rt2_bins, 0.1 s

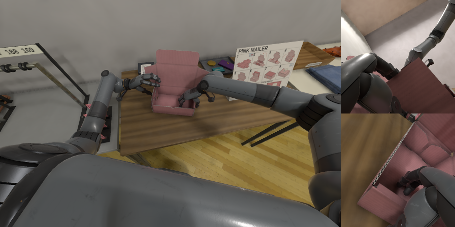R 545 -18 803, 2 -12 -99, -3 99 -12, 77, tips 17 6 123, 29 102 123, 6 96 123, -16 87 121. L 540 195 907, 13 -87 -47, -7 46 -88, 84, tips 17 3 125, 28 -93 127, 6 -102 125, -17 -96 121. Base. Head 12 58. Camera 112 15 1371, 52 11 -85, 20 -98 0

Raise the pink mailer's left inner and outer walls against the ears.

0 128 128 128 128 128 128 91 128 128 128 128 128 128 128 128 128 128 128 128 128 128 128 128 128 128 39 128 128 128 128 128 128 128 128 128 128 128 128 128 128 128 128 128
